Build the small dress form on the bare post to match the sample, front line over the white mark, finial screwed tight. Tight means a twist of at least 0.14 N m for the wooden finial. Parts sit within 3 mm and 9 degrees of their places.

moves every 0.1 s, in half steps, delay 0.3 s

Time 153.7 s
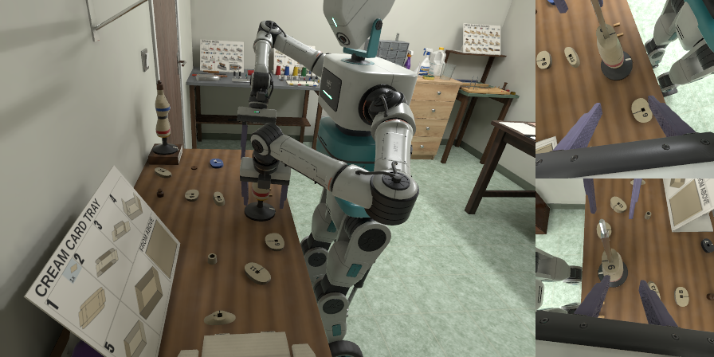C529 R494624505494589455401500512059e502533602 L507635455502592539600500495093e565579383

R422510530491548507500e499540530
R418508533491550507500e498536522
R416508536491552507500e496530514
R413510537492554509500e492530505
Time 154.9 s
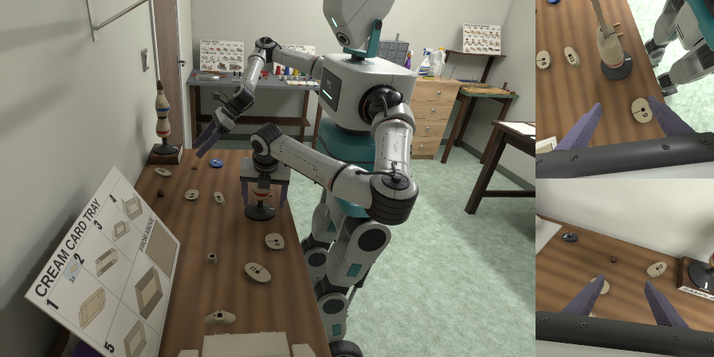C529 R440630530436575483474500597081e500548609 L507635455502592539600500495093e565579383

R492500509500524507500
R498498503501512503500
R500500500502504501500
R500500500
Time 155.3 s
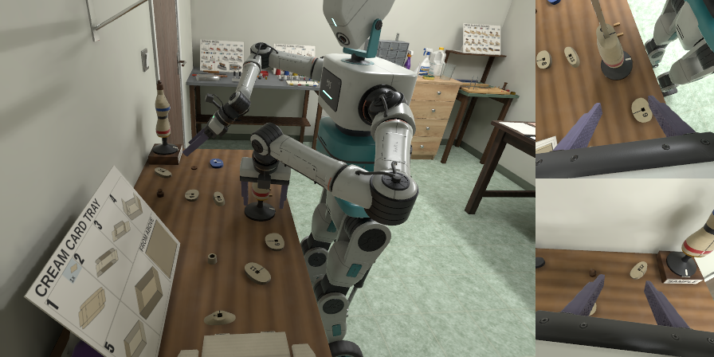C529 R433630534429571501502500600081e496553601 L507635455502592539600500495093e565579383

hold
hold
B501500508
B502500523
R499500497 B503500539
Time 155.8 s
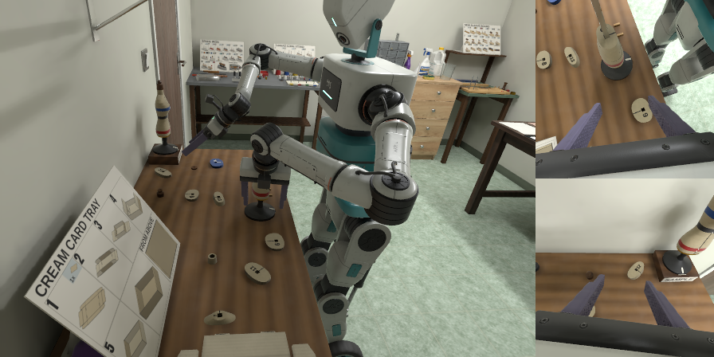C529 R433630535428569506508500600081e495553598 L507635455502592539600500495093e565579383

R500500496 L502500497 B504500552
R500500496 B505500562
B506500567
B506501568
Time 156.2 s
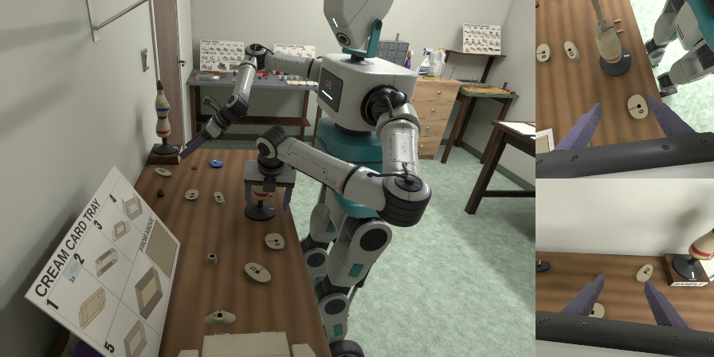C529 R432630528428569502503500600081e490553592 L509635451500592539600500499093e573579382

B505501565
B505500557
L500500500 B504500545
B503500531
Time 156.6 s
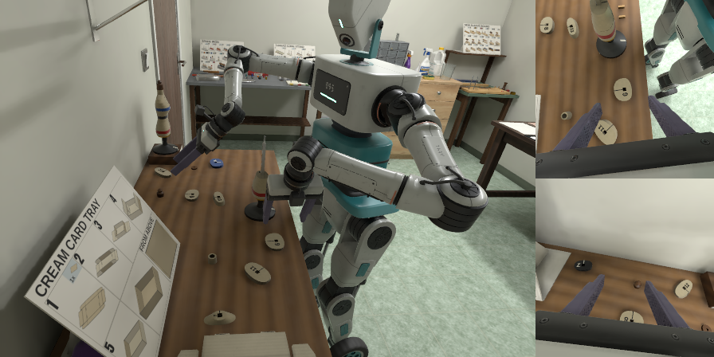C529 R431630492429569487481500598081e475553570 L523635435492592538598500521093e598579380

R499500502 B501500516
R500500504 L499500502
hold
hold
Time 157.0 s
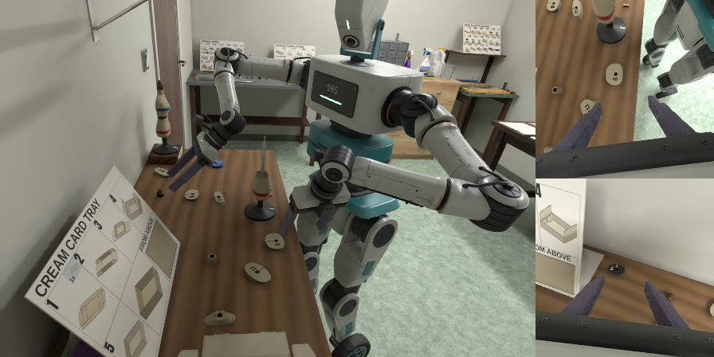C529 R434630471432569478468499595081e466553553 L533635426486592536594500534093e616579383

hold
hold
hold
R478510510501498494500
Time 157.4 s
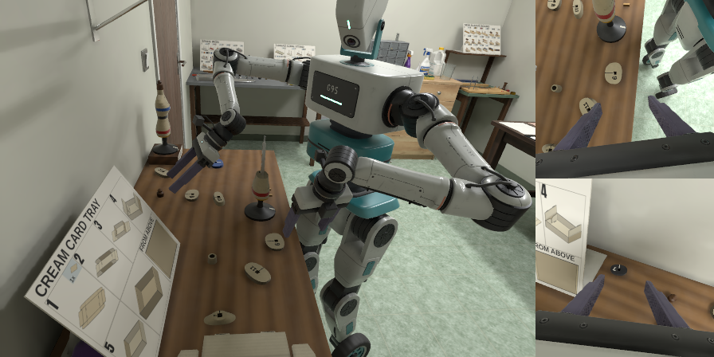C529 R434630469432569476467500594081e466553552 L534635426486592536594500535093e616579383

R452524518505496487500
R433538523507496481500
R424550522507498481500
R425562513507502481500
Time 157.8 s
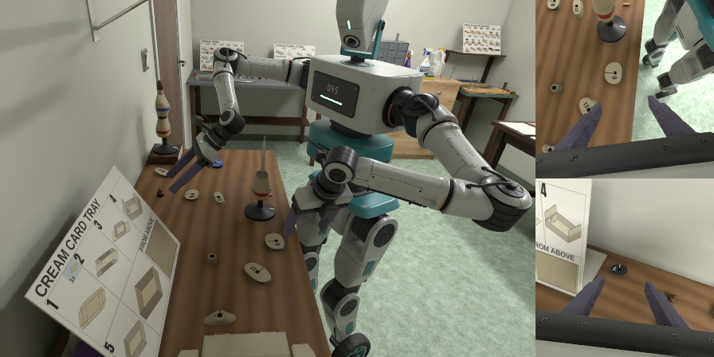C529 R433631470433571476466500594081e466554554 L534635426486592536594500535093e616579383

R433566500507506481500
R449552465504506489500e510530429
R464534432502504497500e519532409
R480520416499502502500
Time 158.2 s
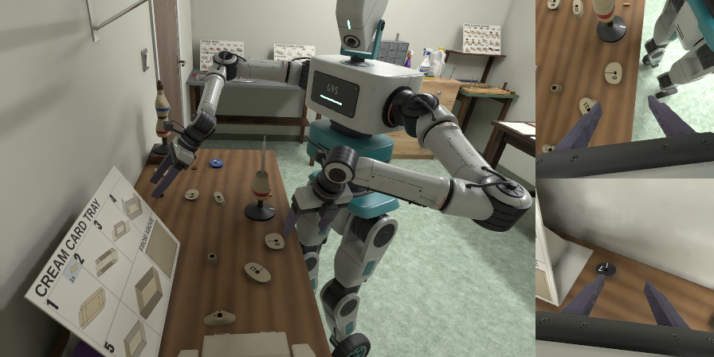C529 R417642474444581480466500594081e465558556 L534635426486592536594500535093e616579383

R493518421497502505500
R498522445
R499528469
R501520487
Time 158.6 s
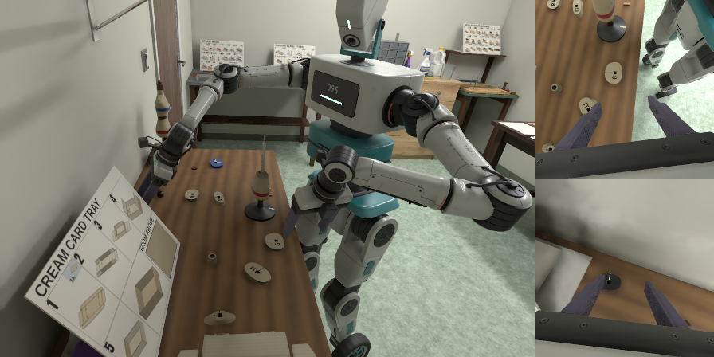C529 R408650463449584483469500595081e469566539 L534635426486592536593500535093e616579383

hold
hold
hold
R500512500
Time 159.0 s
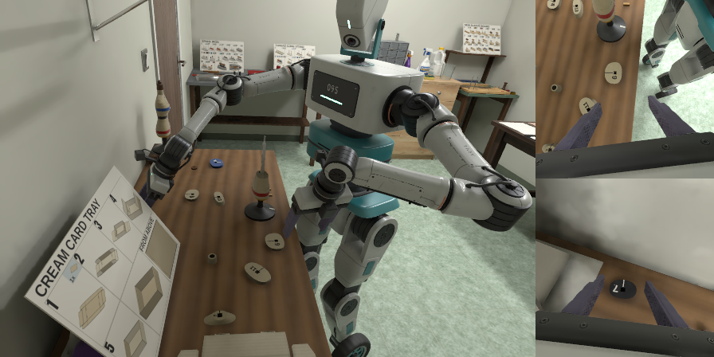C529 R407655455447583483469500595081e473571530 L534635426486592536594500535093e616579383

R500522500500498500500
R503530499
R500532500
R500528500
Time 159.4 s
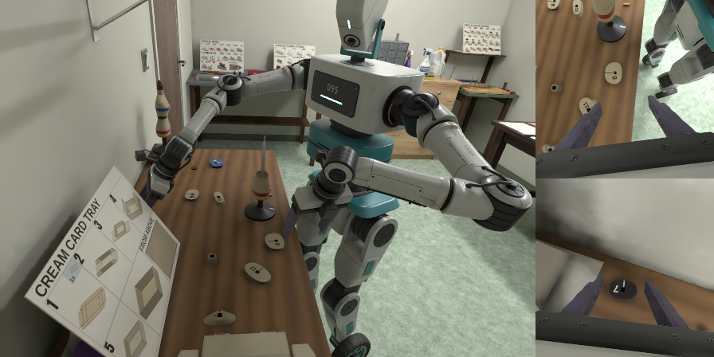C529 R407656455447583483469500595081e473572530 L534635426486592536594500535093e616579383

R501522498
R500514500
R500508500
R500502500
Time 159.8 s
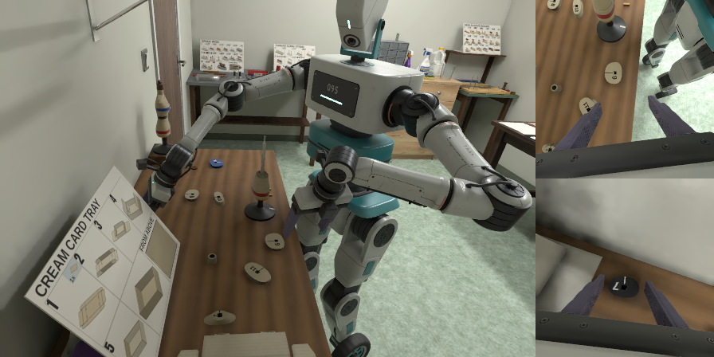C529 R407663455447583482468500595081e475576528 L534635426486592536594500535093e616579383

hold
R500500500
R500500500500500500460
R500500500500500500460
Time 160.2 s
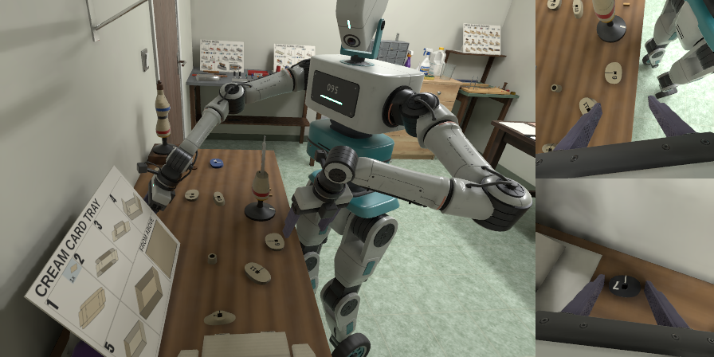C529 R408665455447583482468500595081e475578527 L534635426486592536594500535093e616579383

R500500500500500500460
R500500500500500500460
R500500500500500500490
R500500500500500500490
R500500500500500500490
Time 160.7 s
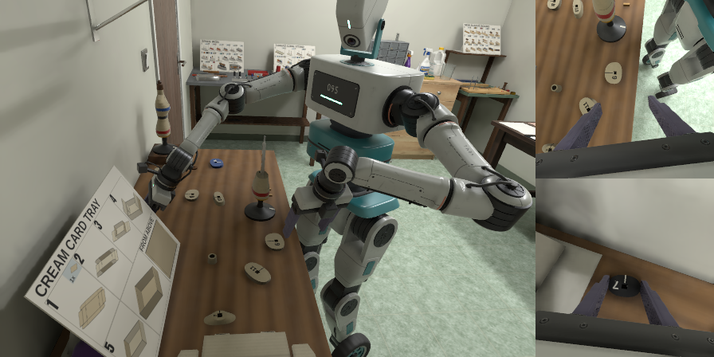C529 R408665455447583482468500595062e475578527 L534635426486592536594500535093e616579383

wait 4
R501476498500490500500
R504452498500480500500
R511440502500466500500
R522440502501450498500
R530442504501444498500
R538444506498444499500
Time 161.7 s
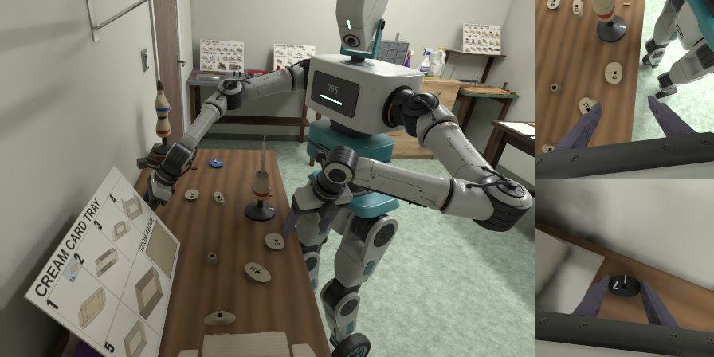C529 R408660454448583478461500592061e472574531 L534635426486592536594500535093e616579383

R545450510498446499500
R547454514501450498500
R551458516501452498500e492478556
R551458516499454497500
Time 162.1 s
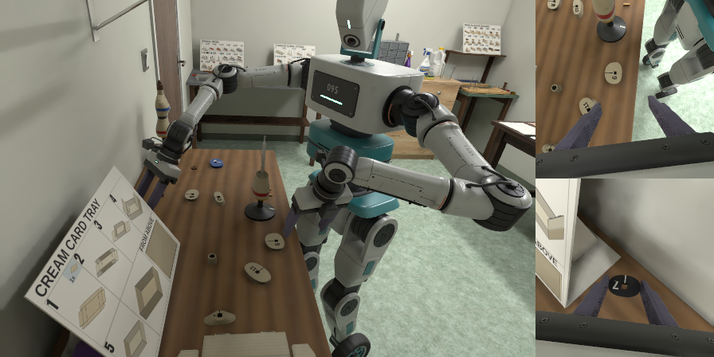C529 R414647455460583460429499571061e467565548 L534635426486592536594500535093e616579383

R553460517499454497500
R552458519501452498500
R555458521501452498500
R558456520501450498500
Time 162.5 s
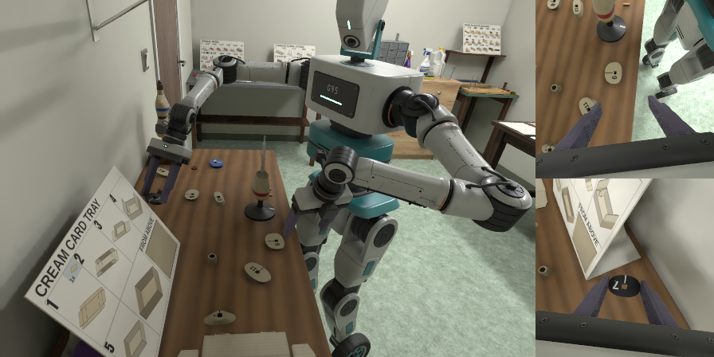C529 R425637459477583449409500541061e465561561 L534635426486592536594500535093e616579383

R561454522500446500500
R565452527499444497500
R567450528501444498500
R566448530501442498500
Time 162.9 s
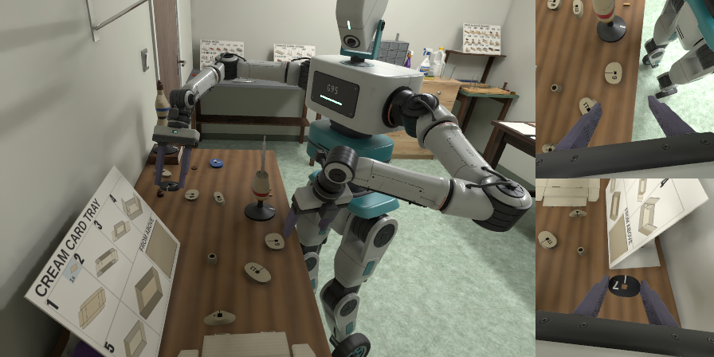C529 R437628463496583444400500506061e466560570 L534635426486592536594500535093e616579383

R566448530501442498500
R566448530501442498500
R565448532501442498500e499480483
R565448532501442498500
